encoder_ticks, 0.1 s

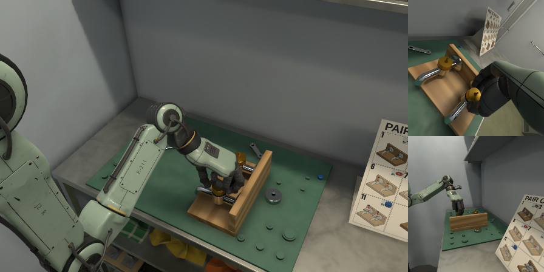R joints -6 -2 122 -35 -102 54, 492 -66 119, -1 0 -100, 47 -88 0, 41, tips 19 26 149, 31 86 150, 8 86 150, -13 51 71. Torso joints 755. Base. Camera 7 -443 841, 56 49 -66, 64 -77 -3
1984,2027,3433,1653,892,2668,41,19,26,149,31,86,150,8,86,150,-13,51,71,755,0,0,2048

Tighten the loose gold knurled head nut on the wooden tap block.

2034,1981,3479,1755,1004,2481,41,20,26,149,31,86,150,8,86,150,-13,50,76,755,0,0,2048
